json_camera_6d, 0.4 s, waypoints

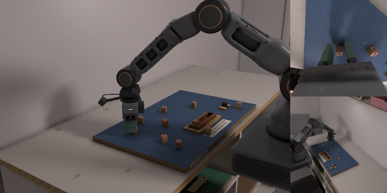R -50 109 1187, 2 94 33, -2 -33 94, 34. Base. Camera 546, -3 -94 -33
{"arm": {"position": [-0.050, 0.109, 1.187], "rotation": [-0.999, 0.028, -0.015, -0.024, -0.333, 0.943], "gripper": 0.034}, "base": [0.000, 0.000, 0.000]}

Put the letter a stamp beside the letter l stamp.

{"arm": {"position": [-0.050, 0.109, 1.187], "rotation": [-0.999, 0.029, -0.015, -0.024, -0.333, 0.943], "gripper": 0.000}, "base": [0.000, 0.000, 0.000]}
